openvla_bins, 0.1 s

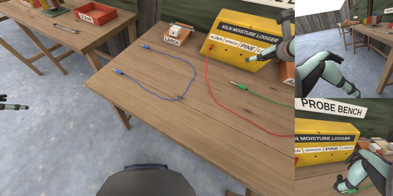R 384 -143 389, -29 5 96, 93 -22 29, 23, tips 14 15 91, 13 64 92, 6 37 62. L -441 15 343, 18 -4 98, 93 33 -16, 81, tips 13 10 103, 18 -89 104, 3 -89 105. Base. Camera 357, 1 -52 -85

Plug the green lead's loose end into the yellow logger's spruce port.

133 136 126 132 124 115 72 128 128 128 128 128 128 128 128 128 128 128 128 128 128 128 255 128 128 128 128 128 128 128 128 128 128 128 128
